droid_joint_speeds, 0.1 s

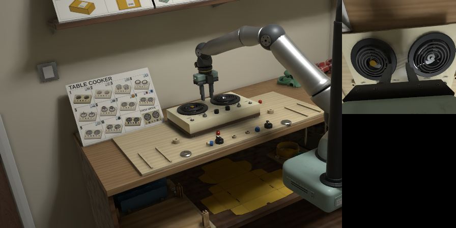R joints -23 38 -6 70 4 72 18, 623 206 128, 0 0 -100, -2 -100 0, 36. Torso joints 461. Base. Camera -777 1033 690, 85 -38 -36, -45 -89 -11

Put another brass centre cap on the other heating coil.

[0.33, -0.22, -0.03, 0.41, 0.00, -0.18, -0.38, 0.67, 0.000, 0.000, 0.000, 0.00]
